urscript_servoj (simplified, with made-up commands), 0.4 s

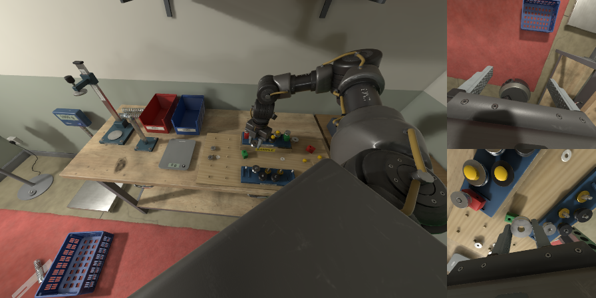R joints 96 61 -116 108 -69 -4 31, 426 -436 137, 1 0 -100, -96 -27 -1, 39. L joints -69 125 14 44 -49 48 142, 450 758 220, 2 0 -100, 79 -61 2, 110. Torso joints 907. Base. Head -32 52. Camera 89 -42 701, 54 -33 -78, -54 -84 -1
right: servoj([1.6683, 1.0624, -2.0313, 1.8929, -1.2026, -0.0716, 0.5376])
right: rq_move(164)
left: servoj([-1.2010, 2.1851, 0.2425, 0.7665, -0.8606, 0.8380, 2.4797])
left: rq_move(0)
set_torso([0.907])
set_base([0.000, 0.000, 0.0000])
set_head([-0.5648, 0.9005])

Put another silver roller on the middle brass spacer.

right: servoj([1.5769, 1.2359, -2.0735, 2.1728, -1.1539, -0.2677, 0.0958])
right: rq_move(190)
left: servoj([-1.2176, 2.1850, 0.2421, 0.7667, -0.8610, 0.8381, 2.4792])
set_base([0.000, 0.000, 0.0001])
